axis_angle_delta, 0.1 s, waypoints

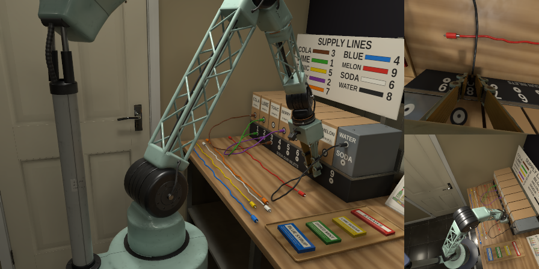R 241 -726 69, 0 -35 -94, 100 0 0, 25. Base. Camera -791 156 638, 89 -32 -32, -33 -94 2

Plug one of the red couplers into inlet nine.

position: 0.0 0.0 0.0; rotation: 0.87 0.48 -0.10 0.5
base: 0.0 0.0 0.0
